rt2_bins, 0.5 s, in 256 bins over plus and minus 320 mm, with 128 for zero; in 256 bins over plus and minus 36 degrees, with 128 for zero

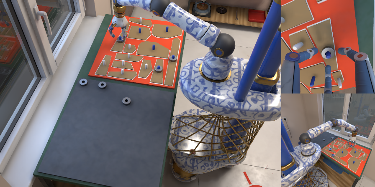R 626 -277 60, 4 2 -100, 65 -76 1, 62, tips 0 -39 146, 33 19 147, -34 20 147. Base. Camera 233 1060 1233, 12 -61 -78, -98 -20 0

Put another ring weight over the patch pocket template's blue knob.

0 141 169 133 129 122 134 145 128 128 128 128 128 128 128 128 128 128 128 128
